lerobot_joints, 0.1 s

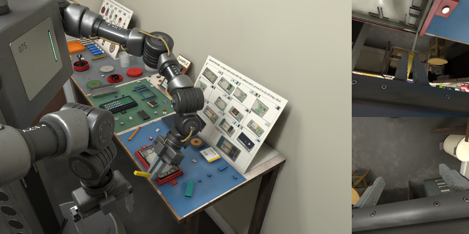R joints 111 50 -122 131 -70 0 -146, 400 -329 179, 0 0 -100, 73 68 0, 110. L joints 77 -2 -104 60 -61 35 16, 455 -68 62, -50 -42 -76, 64 -77 0, 11. Torso joints 784. Base. Camera 613 -728 797, -10 80 -60, 99 12 0
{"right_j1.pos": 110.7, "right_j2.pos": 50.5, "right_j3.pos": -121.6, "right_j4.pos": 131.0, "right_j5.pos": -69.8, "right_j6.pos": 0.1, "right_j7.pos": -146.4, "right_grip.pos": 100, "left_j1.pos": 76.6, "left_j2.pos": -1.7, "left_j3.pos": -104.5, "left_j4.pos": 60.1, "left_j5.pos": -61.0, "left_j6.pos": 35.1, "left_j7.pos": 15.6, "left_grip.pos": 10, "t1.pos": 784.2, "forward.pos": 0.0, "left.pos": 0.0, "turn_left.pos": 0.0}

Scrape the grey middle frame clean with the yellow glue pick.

{"right_j1.pos": 110.5, "right_j2.pos": 50.3, "right_j3.pos": -121.6, "right_j4.pos": 130.5, "right_j5.pos": -69.7, "right_j6.pos": 0.2, "right_j7.pos": -146.6, "right_grip.pos": 100, "left_j1.pos": 77.1, "left_j2.pos": -2.3, "left_j3.pos": -106.8, "left_j4.pos": 56.0, "left_j5.pos": -61.1, "left_j6.pos": 38.4, "left_j7.pos": 12.7, "left_grip.pos": 0, "t1.pos": 784.1, "forward.pos": 0.0, "left.pos": 0.0, "turn_left.pos": 0.0}
